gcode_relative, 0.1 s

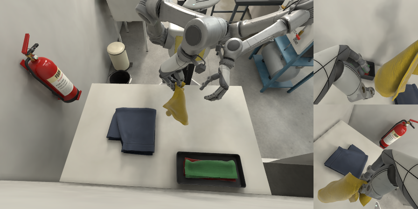R 631 -130 437, 2 24 -97, -7 -97 -24, 0, tips 16 37 135, 26 52 135, 6 55 136, -11 52 132. L 578 25 318, 26 -69 -67, -94 -35 -1, 40, tips 14 -23 134, 25 -79 135, 7 -79 135, -11 -79 131. Base. Camera 984 -165 919, -48 -6 -87, -5 100 -4

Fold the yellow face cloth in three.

T1 G91 G1 X0.6 Y0.5 Z-0.4 A0.4 B-0.1 C-0.9 S0.0
T2 G91 G1 X-0.8 Y-8.9 Z-0.4 A-2.2 B-0.8 C0.7 S39.8
